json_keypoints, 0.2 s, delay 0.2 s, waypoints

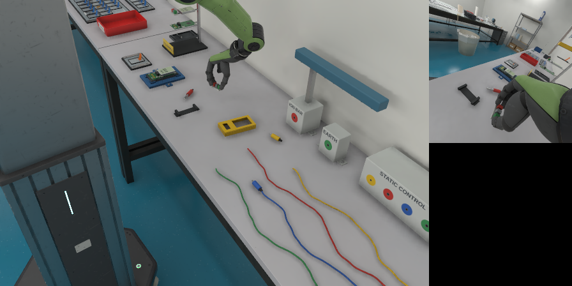R -13 -599 888, -2 16 -99, 98 20 2, 25, tips 15 25 124, 23 65 125, 6 66 125, -11 43 56. Base. Camera -1006 122 1635, 63 -45 -64, -58 -81 0
{"arm": {"points": [-11.2, -617.7, 1006.8, -35.3, -603.2, 888.0, 9.1, -594.1, 888.7], "thumb": [15.4, 24.8, 124.4], "index": [23.5, 64.7, 125.3], "middle": [6.3, 65.5, 125.4], "ring": [-10.7, 42.9, 55.8]}, "base": [0.0, 0.0, 0.000]}

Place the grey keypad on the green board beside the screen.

{"arm": {"points": [43.0, -618.6, 1011.7, 27.7, -606.9, 892.3, 58.3, -600.7, 893.0], "thumb": [15.4, 34.6, 122.1], "index": [22.8, 60.3, 124.3], "middle": [6.2, 60.1, 123.6], "ring": [-10.8, 42.9, 55.7]}, "base": [-0.1, 0.0, 0.000]}
